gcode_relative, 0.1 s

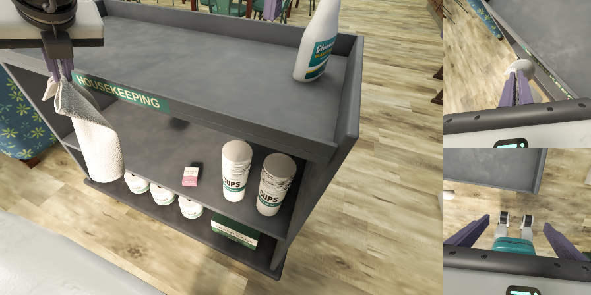R 372 22 1088, 0 0 -100, 0 -100 0, 128. L 367 492 931, 15 63 -76, 87 -46 -20, 6. Camera 142 35 1139, 62 30 -72, 43 -90 0

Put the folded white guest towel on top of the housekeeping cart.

T2 G91 G1 X5.2 Y0.6 Z23.5 A0.0 B1.3 C0.0 S6.9
